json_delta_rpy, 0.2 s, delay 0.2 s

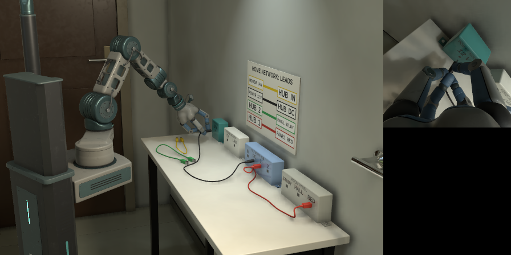R 666 -8 47, 53 -33 -78, -53 -85 0, 2, tips 0 -9 159, 28 0 158, 0 11 159, 8 0 143. Base. Camera -942 -1349 666, 72 63 -28, 66 -75 0

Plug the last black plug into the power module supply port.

{"arm": {"position": {"x": 0.3, "y": -0.4, "z": 0.1}, "grip": 0.00}}
